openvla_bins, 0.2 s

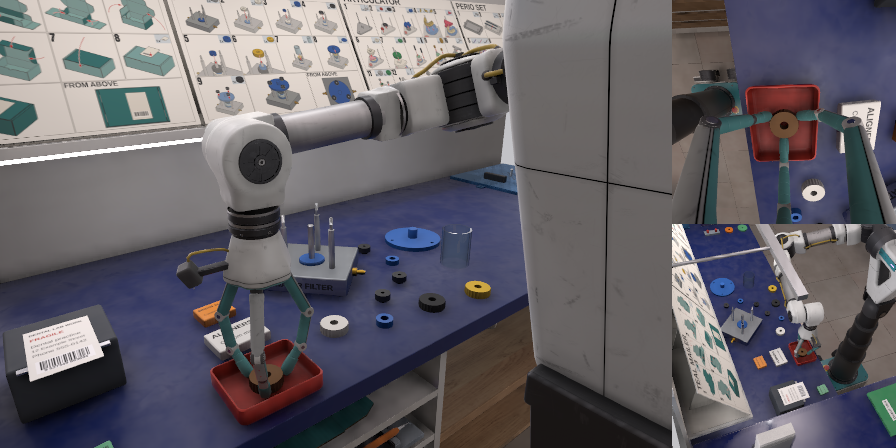R -91 198 596, 1 94 34, -7 -34 94, 42, tips 0 -28 198, 25 14 199, -23 14 199. Base. Camera 408, -2 -94 -35

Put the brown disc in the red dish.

129 122 127 128 128 128 68 128 126 128 130 129 128 126 130 128 128 128 128
